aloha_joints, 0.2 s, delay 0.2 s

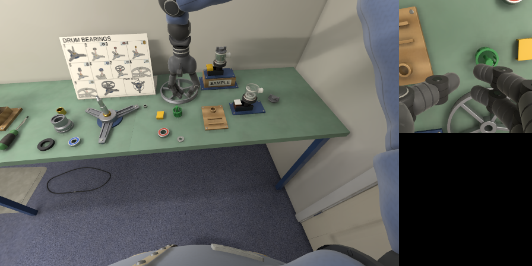R joints 115 11 -115 96 -68 22 90, 759 63 129, -1 0 -100, 12 99 0, 15, tips 0 -19 176, 15 19 177, -15 18 177. Torso joints 594. Base. Camera 134 -3 604, 64 0 -77, 0 -100 0
[2.001, 0.198, -2.003, 1.675, -1.191, 0.390, 1.574, 0.10, 0.000, -0.019, 0.176, 0.015, 0.019, 0.177, -0.015, 0.018, 0.177, 0.594, 0.000, 0.000, 0.000]

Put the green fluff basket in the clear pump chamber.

[1.964, 0.136, -2.005, 1.646, -1.164, 0.360, 1.508, 0.12, 0.000, -0.021, 0.177, 0.015, 0.020, 0.178, -0.015, 0.020, 0.178, 0.594, 0.000, 0.000, 0.000]
